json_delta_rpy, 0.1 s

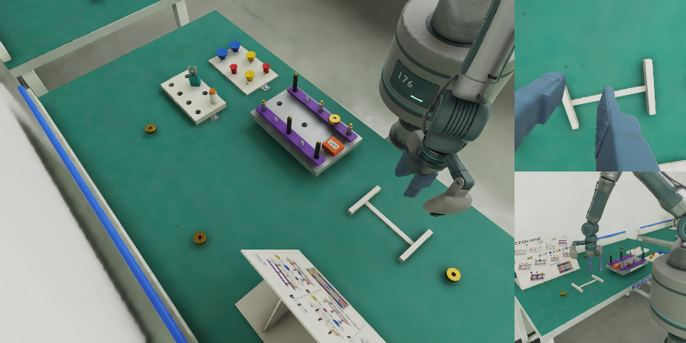R 455 228 927, 1 1 -100, 47 89 1, 39. Base. Camera 966 352 1652, -31 -45 -84, -79 61 -3

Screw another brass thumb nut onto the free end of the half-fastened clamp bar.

{"arm": {"position": {"x": 1.5, "y": 17.5, "z": -3.0}, "rotation": {"roll": -0.1, "pitch": -0.1, "yaw": 4.2}}}
